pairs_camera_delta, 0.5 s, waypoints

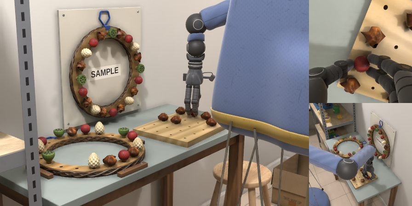R 167 28 1888, -1 98 22, -30 21 -93, 26, tips 0 -25 177, 15 24 178, -15 23 178. Base. Camera 546, 0 -97 -25

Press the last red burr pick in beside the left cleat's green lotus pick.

position x=+0 y=-22 z=-5 rotation rx=+0.0 ry=+0.0 rz=-0.1 grip=-16 thumb thumb_x=+0 thumb_y=+14 thumb_z=-5 index index_x=+0 index_y=-12 index_z=-4 middle middle_x=+0 middle_y=-11 middle_z=-3 | base forward=+0 left=+0 turn_left=+0.0
